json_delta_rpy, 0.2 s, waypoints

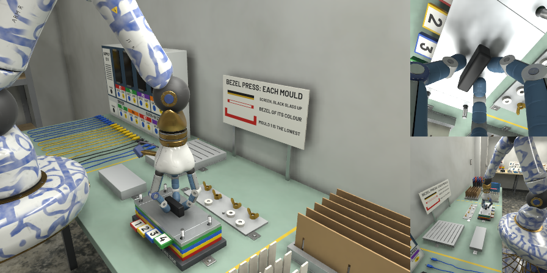R 374 -178 79, -2 0 -100, 100 7 -2, 27, tips 0 -25 146, 16 11 145, -16 11 145. Base. Camera 96 -732 473, 51 78 -35, 83 -55 -2

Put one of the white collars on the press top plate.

{"arm": {"position": {"x": 0.0, "y": 0.0, "z": 4.4}, "grip": 0.21, "thumb": {"thumb_x": 0.0, "thumb_y": 1.5, "thumb_z": 0.8}, "index": {"index_x": 3.1, "index_y": 0.7, "index_z": 1.2}, "middle": {"middle_x": -3.4, "middle_y": 0.6, "middle_z": 1.0}}, "base": {"forward": -0.1, "left": 0.0, "turn_left": 0.0}}
